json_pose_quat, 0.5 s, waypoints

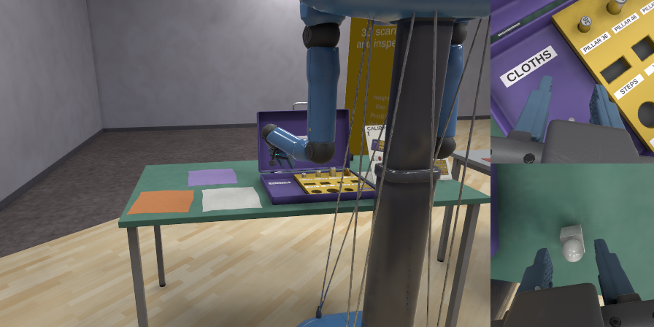R 332 -263 61, 0 1 -100, 36 -93 -1, 47. L 459 207 131, 45 -46 -76, -72 -70 0, 43. Base. Camera -1026 626 594, 95 -14 -29, -15 -99 -1
{"right": {"position": [0.332, -0.263, 0.061], "rotation": [0.005, -0.983, -0.185, 0.001], "gripper": 0.047}, "left": {"position": [0.459, 0.207, 0.131], "rotation": [0.134, 0.865, -0.366, 0.317], "gripper": 0.043}, "base": [0.000, 0.000, 0.000]}

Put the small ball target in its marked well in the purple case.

{"right": {"position": [0.332, -0.264, 0.030], "rotation": [0.002, -0.983, -0.184, 0.001]}}
